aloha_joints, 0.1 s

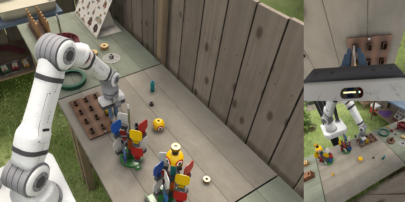R joints -31 33 111 0 36 123, 485 259 928, 0 0 -100, -100 2 0, 15. Torso joints 541. Base. Camera 98 -665 1939, 40 61 -68, 84 -54 1
[-0.548, 0.571, 1.938, -0.005, 0.633, 2.145, 0.14, 0.541, 0.000, 0.000, 0.000]

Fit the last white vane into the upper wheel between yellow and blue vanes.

[-0.548, 0.571, 1.938, -0.005, 0.632, 2.146, 0.00, 0.541, 0.000, 0.000, 0.000]
